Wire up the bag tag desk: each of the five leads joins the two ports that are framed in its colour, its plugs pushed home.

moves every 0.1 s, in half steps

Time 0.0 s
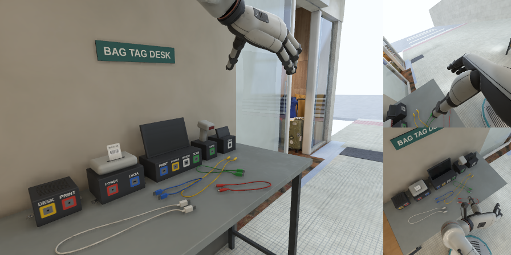C511 R551486411515564575598498482136t521485675i530648677m506649678r482650673l460647646e584456296

hold
R501500499 B503499500
B511498500
B523496500
B535494499
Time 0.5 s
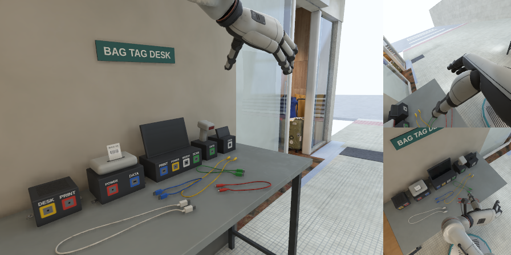C511 R550486415515564575598498482136t521485675i530648677m506649678r482650673l460647646e584456301

B544491499
B552490499
B559489499
B563488499
B565488499
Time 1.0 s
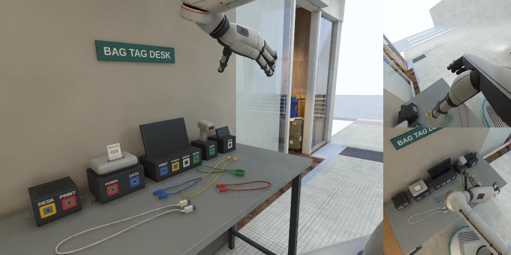C511 R549486445515564575598498481136t521485675i530648677m506649678r482650673l460647646e582456330

B564488499
B562489499
B557489499
R501500499 B551490499
B544492499
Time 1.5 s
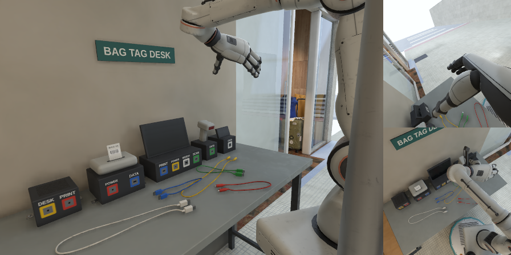C511 R548486479516564575598498481136t521485675i530648677m506649678r482650673l460647646e581456363

B533494499
B523496499
B510498500
hold
hold
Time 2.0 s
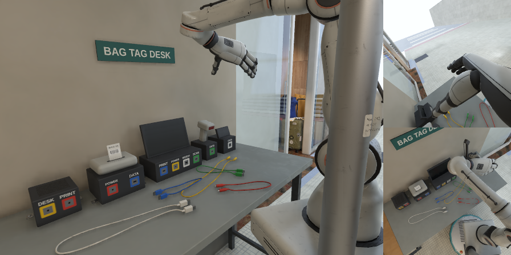C511 R548486489516564575598498481136t521484675i530648677m506649678r482650673l460647646e580456374

hold
hold
hold
Ri498500500m500486500r500495501
Ri495500500m500451489r500467498l502482507
Ri493500499m502423457r502419471l506440504
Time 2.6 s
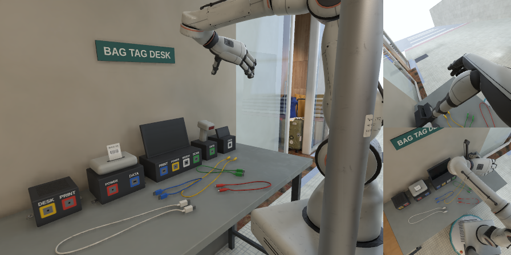C511 R548486489516564575598498481133t521485675i528648677m506629677r482639674l461643648e580456374

Ri494500499m503433436r503417436l510413472
Rm504466448r503449428l508433436
Rr501487452l503471440
Rm500497490r501500482l500498467
Rm500499493r500501495l501500494
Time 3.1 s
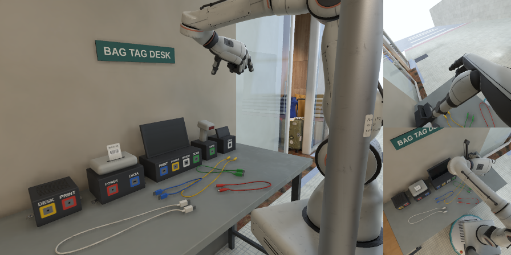C511 R548486489516564575598498481099t521484675i522648676m509561609r486557595l469555588e580456374

Rm500500495l501500497
hold
hold
Rl500501498
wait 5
R501502499500498500500t500502501i500491502
R499504499499496499500t500507501i500485502
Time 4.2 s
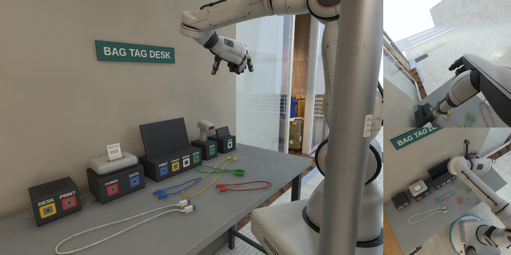C511 R548486489515564575598498481098t521484675i522646676m509562606r486557594l469556585e580456373

R494510495497490494500t500512501i500482501
R491516492495484490500t500514501i500487500
R487524488495476487500i500488500
R481530485492468485500i500486501
R474536481491460483500t500502498i500487500
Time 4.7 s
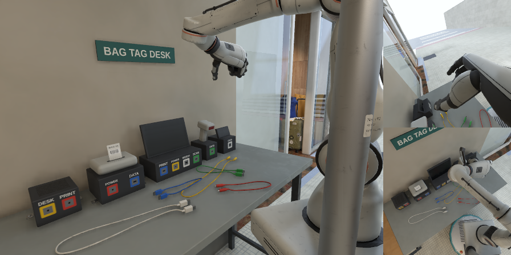C511 R545491487510566575599490496070t522501678i522623678m509562606r486557594l469556585e585456369

R472542480491456483500t500508499i500488500
R472544480494456486500t500511500i500488500
R471546478494456486500t499512500i499488500
R468546478493456488500t500512500i500488500
R468548478493456490500t500511500i500487500
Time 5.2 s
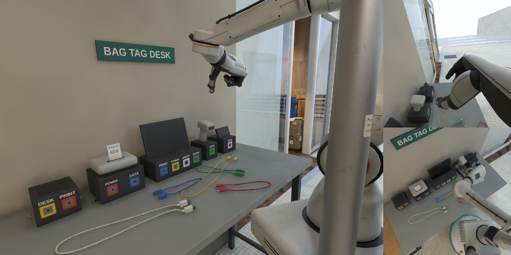C511 R535504481489571569588475540045t521515677i521601678m509562606r486557594l469556585e597456360

R468550478493456493500t500511500i500487500
R467550477493456493500t500511500i500494500
R464552477493456493500t500512500i500496500
R463554479493456493500t500512500i500498500
R463554479493456493500t500512500
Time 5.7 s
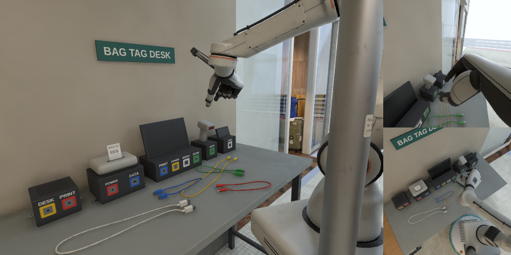C511 R524518474469577556563473573022t521533677i522590679m509562606r486557594l469556585e607458352

R463554479493458493500t500511500
R463554479493458496500t500509498i501489497m500500498r500500498l501500499
R460556479493458496500t500501500i500500499m499500500r500500499l501500500
R460558479493460496500t500502499i500498499m499500500
R460556479493460496500t501512497i501492497m500500497r500500498l500500498
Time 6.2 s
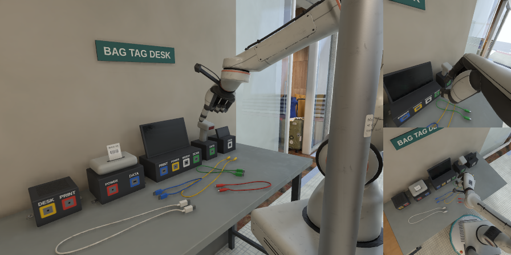C511 R512534467456582536529476593009t521543676i522585677m508562606r486557593l470556584e609459349

R460556479493460499500t502523493i503480493m501499495r500500496l501500496
R458558480493462499500t500497502i499506502m500500501r500500501l500500501
R457562479492462500500t499489504
R458560480490464502500
R464550486490470505500
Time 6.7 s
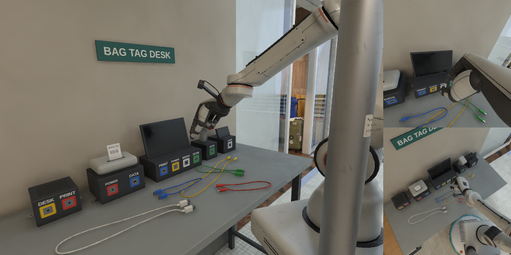C511 R500550460448585512495483598008t522545677i522587678m509562606r486557594l469555585e601457352

R467544488492474506500
R470540488489476506500
R467548485486474506500
R461556483482470508500
R458560483480468509500
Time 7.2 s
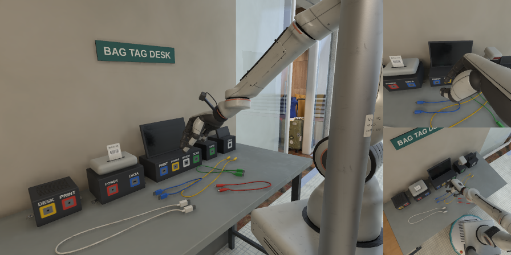C511 R490563454444582488470494595010t522544677i522587678m509562606r486557594l469556585e590455364

R457562484482468510500
R461560486483472512500
R467556488485476510500
R477542492489486506500
R487530496492494503500
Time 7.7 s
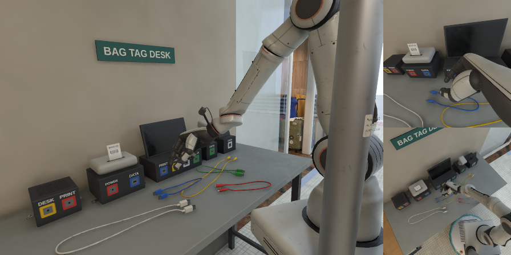C511 R480577448444574463449504586010t522544677i522587678m509562606r486557594l469556585e576459385

R494518497
R497510500499500499500
R500504500
R501502501500500500500
Ri500501500
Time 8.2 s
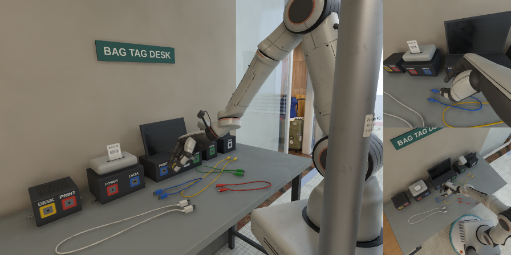C511 R479580448444573461448506585010t522544677i522587678m509562606r486557594l469556585e574459387

hold
R499502499
R487510491
R474522481
R457538467500504500500
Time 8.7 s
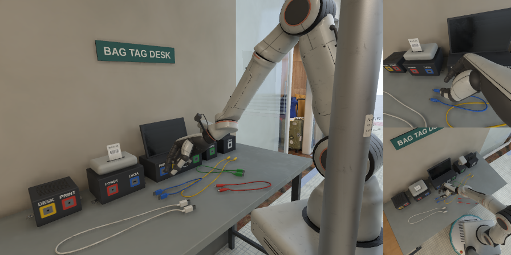C511 R476582446444573460447506585010t522544677i522587678m509562606r486557594l469556585e572460389

R449550461500508500500i500501500
R459552467501506501500
R478546482501506501500m499500500
R491538492
R498530496
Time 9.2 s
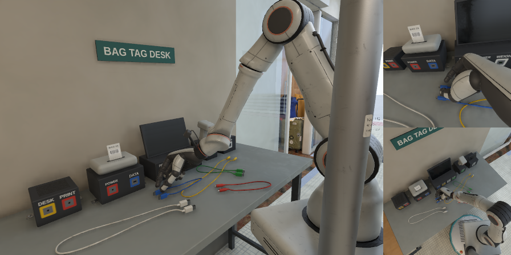C511 R467595440442573464452505587010t522544677i523588678m508562606r486557594l469556585e563464393

R501518499i500501500
R501510499
R501504499
Ri500501500
hold
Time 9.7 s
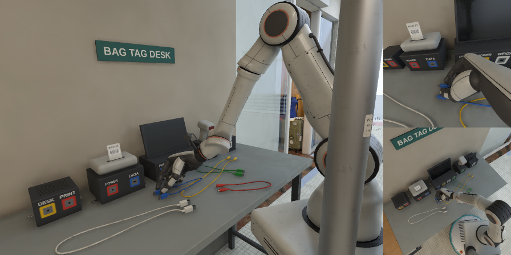C511 R467597439442573464452505588010t522544677i523587678m508562606r486557594l469556585e561465395

Rm499499499
hold
R500504500499500501500
R500506500i501501501m499500500
R501508501m498500500
R503506500i501501500
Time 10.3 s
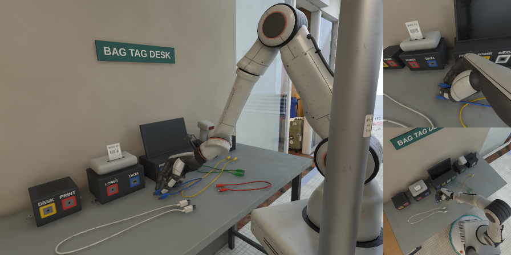C511 R467598439442572463452505587010t522544677i524588678m506562606r486557594l469556585e561466396

R503506500i502501500
R501508499
R500508500
R501500499m499499500
Rt497501499
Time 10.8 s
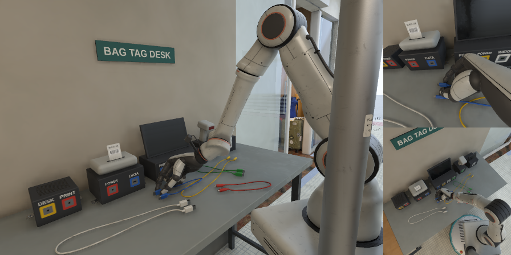C511 R467599439442572463452506587010t522544677i527588678m505562606r486557594l469556585e560466396

Ri500501500
R500500500m499500499
hold
Ri501501500m499500499
Rt499500500m499500500
Rm498500500
hold
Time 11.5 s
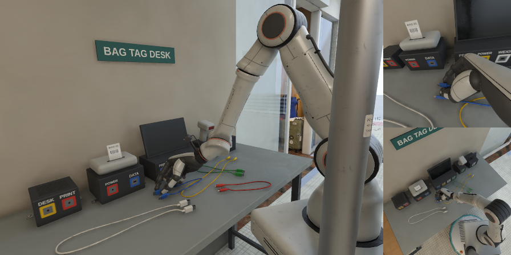C511 R467598439442572463452505588010t521544676i528588678m503562606r486557594l469556585e560466396

R501498499i501501500
R501492499
R501484499m498500500
R500470500i501501500
R510456507t501500500
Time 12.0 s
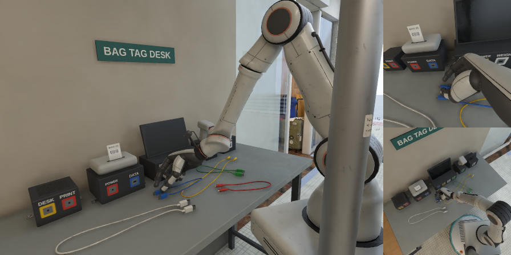C511 R467594439441572463452505588009t521544676i530587678m502562606r486557594l469556585e562464394

R532444522m498499499
R551440534
R559442539
R551456531
R527478518
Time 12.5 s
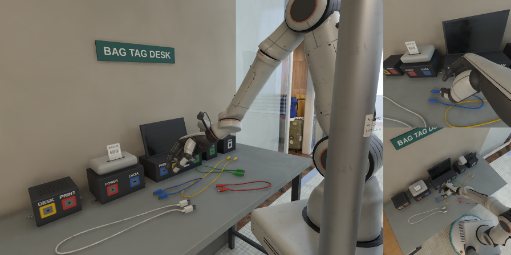C511 R478580447441572464452505588009t522544676i531587678m501562606r486557594l469556585e575459386

Rm499500500
hold
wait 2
R503500500r499500500
hold
hold
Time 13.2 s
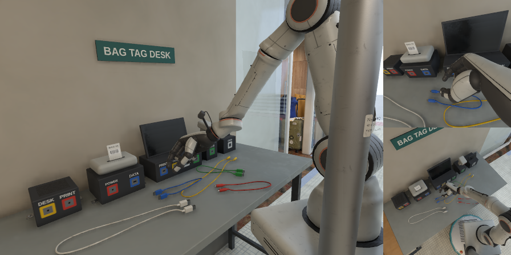C511 R479580448442572463452505587009t522544676i531588678m501562606r484557594l469556585e575459386

hold
hold
hold
hold
hold
hold
hold
hold
hold
hold
hold
hold
hold
hold
hold
Rr499500500
hold
hold
hold
hold
hold
hold
hold
hold
hold
hold
hold
hold
hold
hold
hold
hold
hold
Rr501500500
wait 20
Rr499500500
hold
hold
R500496500
R500490500
R500474500
R500452500
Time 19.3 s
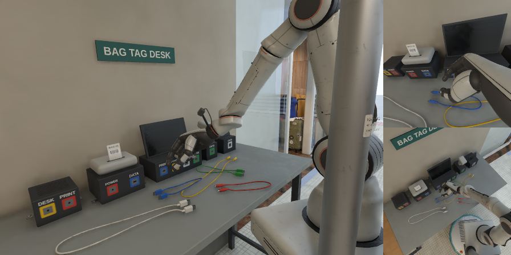C511 R479576448441572463452506587009t521544676i531588678m501562606r484557594l469556585e576458384

R500444500
R501454499501500499500
R501472499
hold
hold
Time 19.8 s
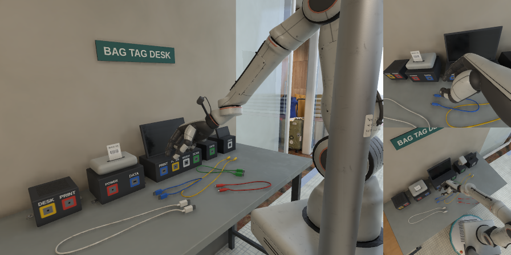C511 R479567447442573464452505588009t522544676i531588678m501562606r484557594l469556585e581457378

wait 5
Rr501500500
Rt500494502i499510503m499500504r500499501
Rt499476504i500529504m499504527r501497516l501498505
Rt500458502i504548501m499529555r498513553l502500536
Rt500451498i508546497m497575564r496564575l497533565
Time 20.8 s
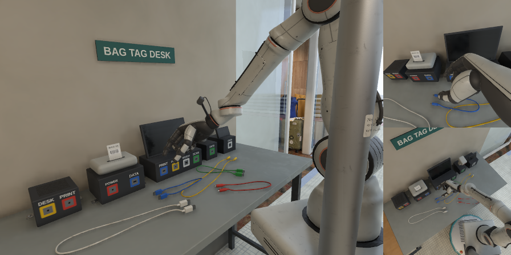C511 R479567447442573464452505587048t521521680i534617682m505564635r486554617l471552596e581457378

Rt501463495m496573543r496589557l489582556
Ri501514497m494549514r498575522l489587522
Ri496506498m500524500r502535500l495552497
Ri495503499r501511498l500517494
Ri496501500m500508500r502505499l501506497
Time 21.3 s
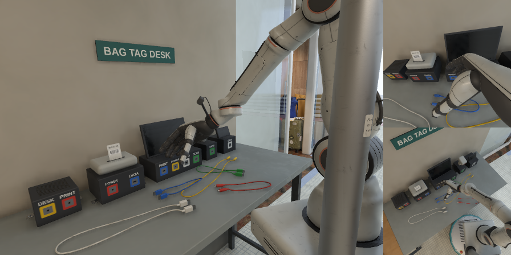C511 R479567447442573464452505587136t522485675i535648677m500647678r481647673l460642649e581457378

Rm498502500l500505497
Ri498500500m498501500r501502500
Ri498500500
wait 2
Rm498499500
Ri499500500m498497500
Ri496500500m499474499r500487501l499500500
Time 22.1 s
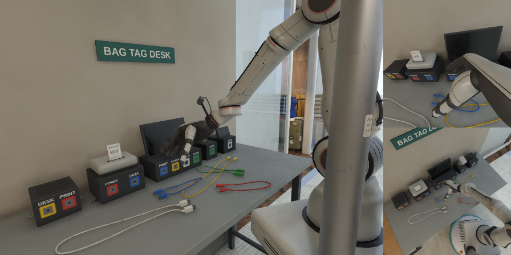C511 R479567447442573464452505587136t522484675i531649677m499649678r481650673l461643648e581457378

Ri494499500m502433477r501449493l502469508
Ri493499499m504420442r503415457l508427492
Ri494500499m506445434r505428426l510416454
Rm499481460l506450431
Ri498505498m497496487
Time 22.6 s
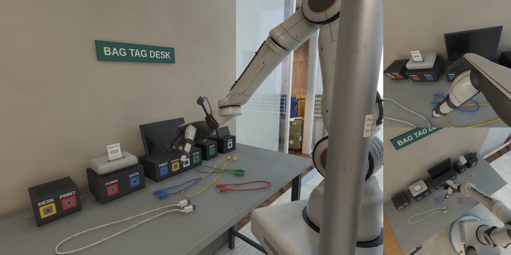C511 R479567447442573464452505587098t522484675i525643678m505563615r485558615l469557622e581457378

Ri498505498m498499496l500501482
Rr501500497l501500497
Rm499500497r501500497l501500497
Rm499500498r501500497
Rm499501498r500500497
